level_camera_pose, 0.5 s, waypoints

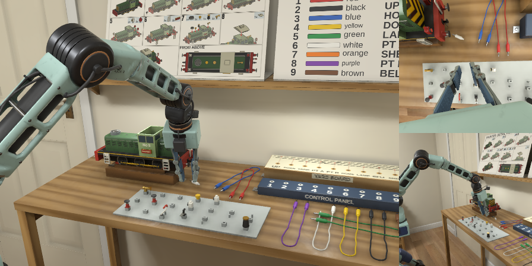R -60 486 1113, 4 94 33, 99 1 -16, 28. Base. Camera 1376, -2 31 95, 100 5 0
R485621528504594533599501484028 B500500500

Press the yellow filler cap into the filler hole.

R492627524504594533599500487028
